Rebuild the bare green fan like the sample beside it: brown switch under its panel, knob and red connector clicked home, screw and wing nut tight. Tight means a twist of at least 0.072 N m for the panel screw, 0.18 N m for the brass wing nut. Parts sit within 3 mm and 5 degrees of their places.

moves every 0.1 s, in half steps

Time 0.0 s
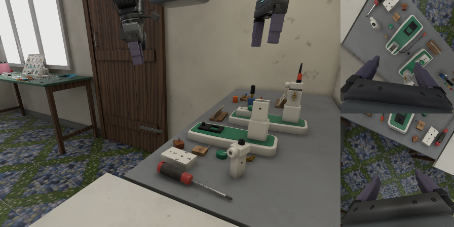C519 R472516434513599496505495400094e458493520 L571502408491599491496509600094e633394444

hold
hold
R499500498498496501500
R496502498497492502500
R493506498494488505500
R491508495491482507500e482502506
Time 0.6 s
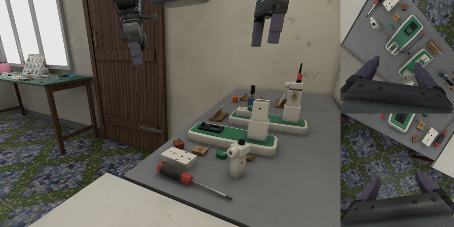C519 R471517433511599494510493401094e457494521 L571502408491599491496509600094e633394444

R489508493490476510500e477502506
R487508493489472512500e475502507
R485510491487468513500e473504511
R484514492485462517500e470504514
R481514492485456520500e467502516
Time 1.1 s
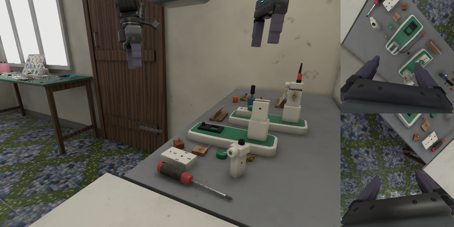C519 R468519431503599486536485408094e450495523 L571502408491599491496509600094e633394444

R479514493486452524500e464500519
R479516493486448527500e459500519
R479516493486444527500e455500520
R478516495486440531500e453498522
R478518497487436536500e451496526
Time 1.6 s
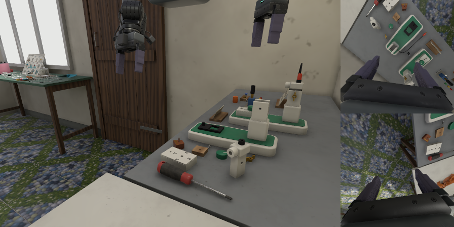C519 R462524429489594468582490444094e438494528 L571502408491599491496509600094e633394444

R477518503489434537500e450494527
R478518505491432540500e450490527
R478518507494430543500e447488529
R479518512495428545500e446486532
R478520517497428548500e446484532
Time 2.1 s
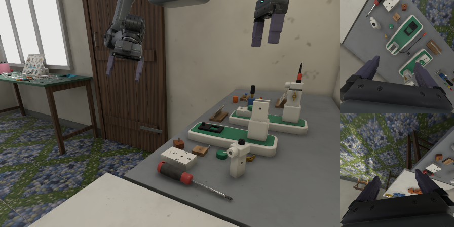C519 R456529431481585450597525506094e424492536 L571502408491599491496509600094e633394444

R479522522497428551500e446480532
R480520526498428552500e446476535
R479518532499428554500e447474537
R479518535499430554500e449472538
R480520539502432554500e450470537
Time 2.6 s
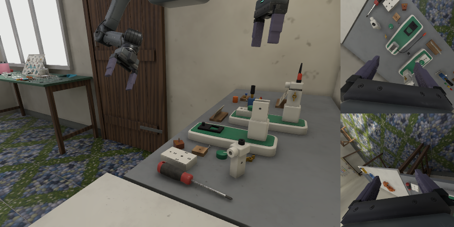C519 R450534439481574435549565559094e409485545 L571502408491599491496509600094e633394444

R479518545503434556500e452466536
R479516547501436556500e455464536
R479514550499438554500e457462536
R478512553502442554500e460462537
R480510552503444552500e465462536
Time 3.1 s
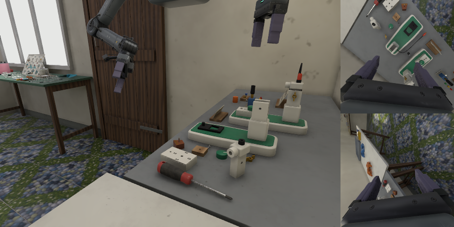C519 R444538452486565426472569566094e397475555 L571502408491599491496509600094e633394444

R481508553501448550500e468460533
R479506555500452548500
R481502553500454546500
R481502553501458543500
R481500551499462541500
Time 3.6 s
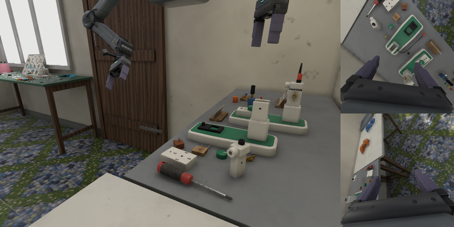C519 R438540467493561421420544541094e389464564 L571502408491599491496509600094e633394444

R484498548500464538500
R486496544499468534500
R487496541499472531500e485470517
R489496537500476528500e487474513
R488494530499478524500e490476513
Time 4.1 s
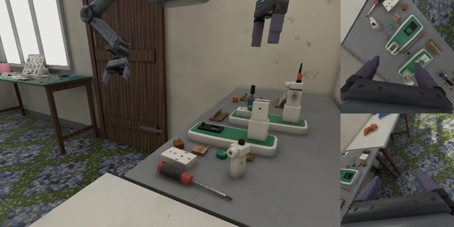C519 R434539479497559419402515514094e385455570 L571502408491599491496509600094e633394444

R491496527498482520500e493480513
R493496523500486516500
R495498517500490513500
R496498511499494508500
R498498507498496504500
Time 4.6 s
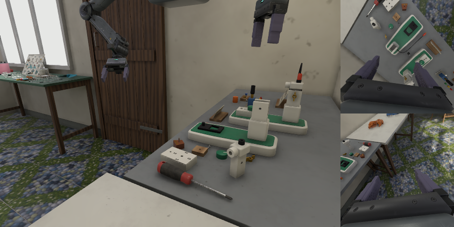C519 R432538484499557418400501502094e383451573 L571502408491599491496509600094e633394444

hold
hold
hold
L488508507499496506500
L473518514500494513500
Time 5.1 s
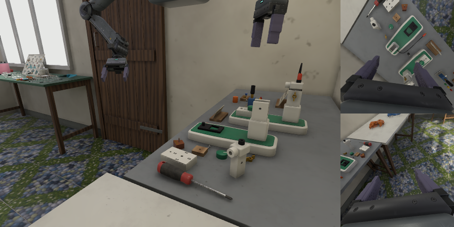C519 R432537485499557418400500501094e383451573 L570503408490599490495509599094e633394444

L457530524501490520500
L444540529501486527500
L438544531501484530500
L436544532498484530500
L436542532496484531500
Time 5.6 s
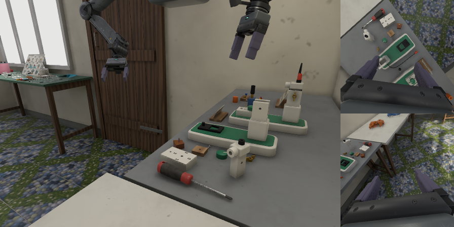C519 R432537485499557418400500501094e383451573 L555513416468594488480506598094e633400442

L438542531496486531500
L438542531496486531500
L437542530494484531500
L438542531492484529500
L440542530491486530500
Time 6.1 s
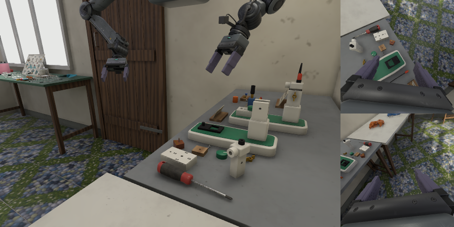C519 R432537485499557418400500501094e383451573 L538525424445581477465503594094e632416438

L440542530491486530500
L440542530490484529500
L444538529490486526500
L451532526490488523500
L464522516492490519500
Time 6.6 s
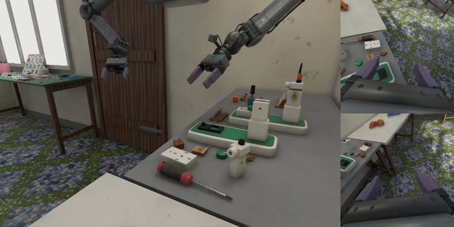C519 R432537485499557418400500501094e383451573 L523535432431562463453501588094e627444441

L477514510494494512500
L492506503
L498502501
hold
hold
